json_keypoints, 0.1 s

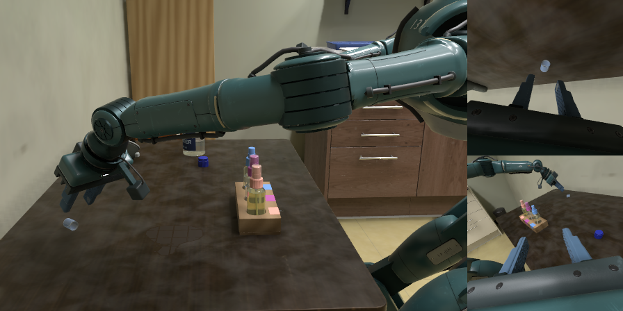R 400 -174 907, 23 94 -25, 97 -24 -1, 58. L 669 362 797, 59 -24 -77, 39 92 1, 36. Base. Camera 176 1017 1111, 29 -91 -29, -95 -30 0
{"right": {"points": [371.5, -286.9, 936.8, 361.6, -164.6, 907.2, 437.4, -183.6, 906.6]}, "left": {"points": [597.5, 391.0, 888.8, 679.5, 387.7, 796.8, 657.7, 336.0, 796.3]}, "base": [0.0, 0.0, 0.000]}

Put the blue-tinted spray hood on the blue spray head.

{"left": {"points": [601.5, 388.6, 882.3, 683.4, 385.3, 790.3, 661.6, 333.6, 789.8]}, "base": [-0.1, 0.1, 0.000]}
